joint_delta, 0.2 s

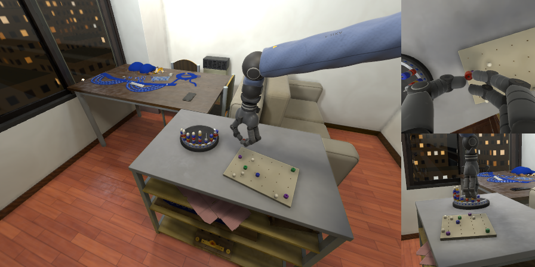R joints 117 28 -122 104 -67 17 -59, 766 -137 104, 1 -1 -100, -74 -67 0, 7, tips 0 -15 159, 15 17 160, -15 11 158. Torso joints 555. Base. Camera 143 3 623, 78 8 -62, 9 -100 0

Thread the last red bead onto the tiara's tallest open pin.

R498456521474494518523493t500504498i500495498m500500500 B500500500
